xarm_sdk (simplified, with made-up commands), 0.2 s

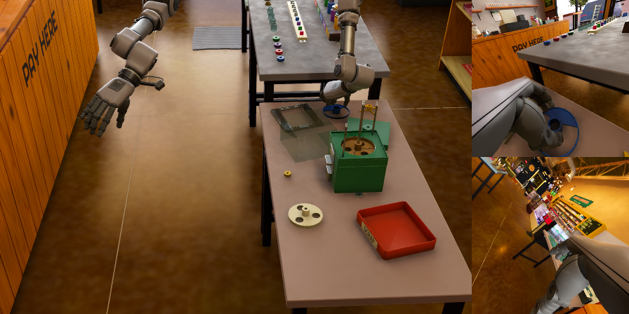R 685 -275 284, 31 -29 -90, 92 -15 37, 96, tips 15 -12 123, 26 105 124, 5 106 125, -16 106 122, -40 102 103. L -1 320 49, -39 11 -91, 25 97 1, 48, tips 14 -15 125, 23 -78 125, 5 -78 125, -11 -40 65, -27 -38 59. Base. Camera 1967 384 1179, -79 -18 -58, -22 98 -1
right.set_servo_cartesian([684.8, -274.5, 283.7, 157.9, 12.9, 75.7])
right.set_gripper_position(850)
right.move_thumb(15.0, -12.1, 123.1)
right.move_index(25.9, 105.4, 124.4)
right.move_middle(5.0, 106.3, 125.3)
right.move_ring(-16.1, 106.2, 121.7)
right.move_little(-39.7, 102.0, 103.2)
left.set_servo_cartesian([-0.6, 320.2, 48.9, 179.6, -24.1, 165.6])
left.set_gripper_position(422)
left.move_thumb(14.3, -15.3, 124.5)
left.move_index(23.3, -77.6, 125.2)
left.move_middle(5.0, -78.1, 124.8)
left.move_ring(-11.3, -40.2, 65.4)
left.move_little(-27.0, -37.6, 59.0)
base.move(0.0, 0.0, 0.0)

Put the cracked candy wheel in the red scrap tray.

right.set_servo_cartesian([684.6, -274.2, 283.5, 157.9, 12.9, 75.7])
right.move_thumb(15.0, -12.0, 123.1)
left.set_servo_cartesian([3.1, 324.8, 96.5, 179.6, -24.0, 167.9])
left.set_gripper_position(371)
left.move_thumb(15.3, -19.3, 124.5)
left.move_index(23.3, -74.6, 125.1)
left.move_middle(5.0, -75.1, 124.8)
left.move_ring(-11.5, -40.1, 65.6)
left.move_little(-27.4, -38.0, 58.5)
base.move(0.0, -0.1, 0.0)
